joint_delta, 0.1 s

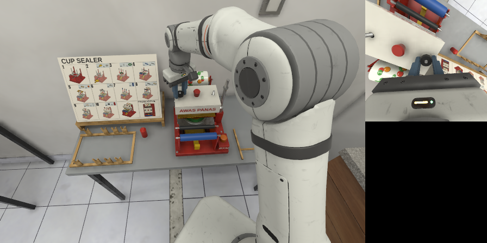R joints -58 29 86 0 64 167, 371 492 266, 0 1 -100, -94 33 0, 29. Torso joints 463. Base. Head 36 53. Camera -17 194 736, 48 35 -80, 59 -81 0

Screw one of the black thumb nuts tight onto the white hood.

R500500500500500485515 B500500500
